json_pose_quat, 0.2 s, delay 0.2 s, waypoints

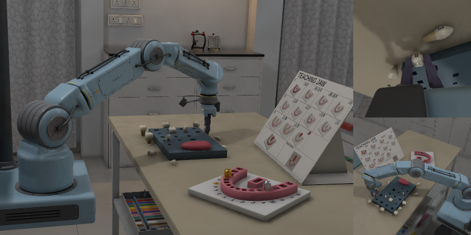R 646 361 38, 0 1 -100, -19 -98 -1, 22. Base. Camera 41 -1372 494, 26 94 -23, 96 -26 3
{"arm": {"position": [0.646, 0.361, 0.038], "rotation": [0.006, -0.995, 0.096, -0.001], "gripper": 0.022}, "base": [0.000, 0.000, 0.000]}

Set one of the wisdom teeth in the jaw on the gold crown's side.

{"arm": {"position": [0.645, 0.357, 0.054], "rotation": [0.006, -0.996, 0.092, -0.001], "gripper": 0.018}, "base": [0.000, -0.001, 0.000]}
